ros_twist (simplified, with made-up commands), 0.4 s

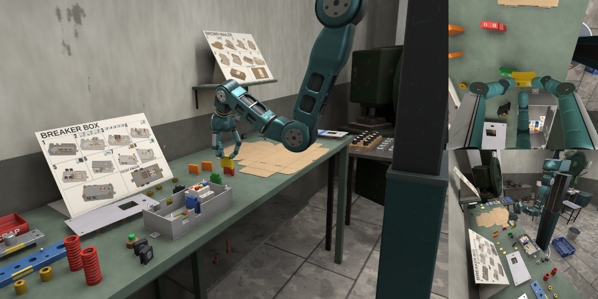R 472 -13 125, 0 0 -100, -85 52 0, 24, tips 0 -25 152, 22 13 152, -10 6 147. Base. Camera -150 811 433, 58 -77 -27, -81 -59 -6

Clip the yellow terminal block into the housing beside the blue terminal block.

twist: {linear: {x: -0.030, y: 0.268, z: 0.063}, angular: {x: 0.02, y: -0.02, z: -0.02}}
gripper: {position: 0.010}
thumb: {thumb_x: 0.000, thumb_y: 0.000, thumb_z: 0.000}
index: {index_x: 0.000, index_y: 0.000, index_z: 0.000}
middle: {middle_x: 0.000, middle_y: 0.000, middle_z: 0.000}
cmd_vel: {linear: {x: 0.000, y: 0.000}, angular: {z: 0.000}}
